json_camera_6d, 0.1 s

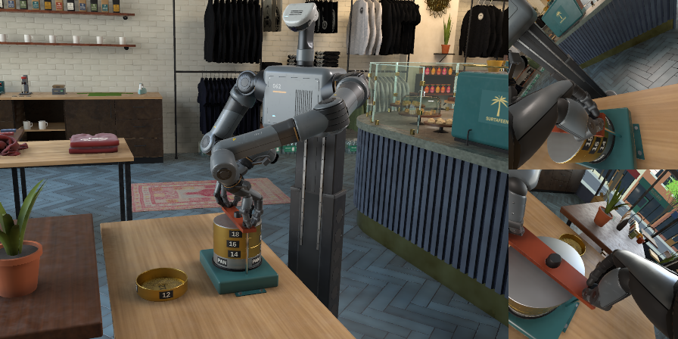R -82 114 1740, -2 98 22, -91 7 -40, 14, tips 23 33 122, 24 56 123, 6 71 126, -14 61 121. L -11 163 1551, -2 97 24, -65 17 -74, 12, tips 23 -34 122, 24 -56 122, 6 -70 125, -14 -61 121. Base. Camera 746, 2 -97 -23
{"right": {"position": [-0.082, 0.114, 1.740], "rotation": [0.407, 0.208, -0.889, -0.913, 0.073, -0.401], "gripper": 0.014, "thumb": [0.023, 0.033, 0.122], "index": [0.024, 0.056, 0.123], "middle": [0.006, 0.071, 0.126], "ring": [-0.014, 0.061, 0.121]}, "left": {"position": [-0.011, 0.163, 1.551], "rotation": [0.758, 0.169, -0.630, -0.652, 0.172, -0.739], "gripper": 0.012, "thumb": [0.023, -0.034, 0.122], "index": [0.024, -0.056, 0.122], "middle": [0.006, -0.070, 0.125], "ring": [-0.014, -0.061, 0.121]}, "base": [0.000, 0.000, 0.000]}

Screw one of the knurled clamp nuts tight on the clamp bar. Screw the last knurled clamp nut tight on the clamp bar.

{"right": {"position": [-0.086, 0.108, 1.745], "rotation": [0.408, 0.218, -0.887, -0.913, 0.075, -0.402], "gripper": 0.026, "thumb": [0.021, 0.025, 0.122], "index": [0.025, 0.067, 0.123], "middle": [0.006, 0.076, 0.125], "ring": [-0.015, 0.070, 0.121]}, "left": {"position": [-0.014, 0.156, 1.555], "rotation": [0.759, 0.166, -0.629, -0.651, 0.163, -0.742], "gripper": 0.025, "thumb": [0.020, -0.025, 0.122], "index": [0.025, -0.067, 0.123], "middle": [0.006, -0.076, 0.124], "ring": [-0.015, -0.070, 0.121]}, "base": [0.000, 0.000, -0.001]}
